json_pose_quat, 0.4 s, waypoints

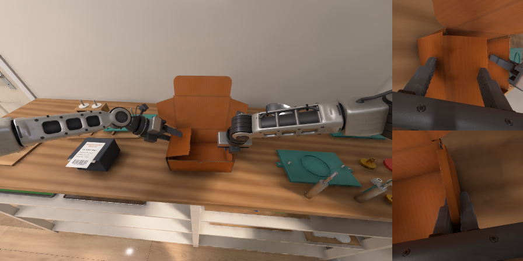R 510 -134 40, 43 -2 -90, -3 -100 1, 9. L 524 91 90, 28 -71 -65, -31 -71 64, 62. Base. Head 0 42. Camera 123 0 483, 74 0 -67, 0 -100 0
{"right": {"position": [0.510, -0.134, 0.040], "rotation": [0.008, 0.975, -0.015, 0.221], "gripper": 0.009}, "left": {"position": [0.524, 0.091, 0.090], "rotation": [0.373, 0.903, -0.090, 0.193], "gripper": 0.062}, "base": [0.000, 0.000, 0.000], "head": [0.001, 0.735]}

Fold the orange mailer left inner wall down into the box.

{"right": {"position": [0.510, -0.133, 0.038], "rotation": [0.007, 0.975, -0.014, 0.220], "gripper": 0.007}, "left": {"position": [0.517, 0.081, 0.068], "rotation": [0.190, 0.958, -0.050, 0.207], "gripper": 0.057}}
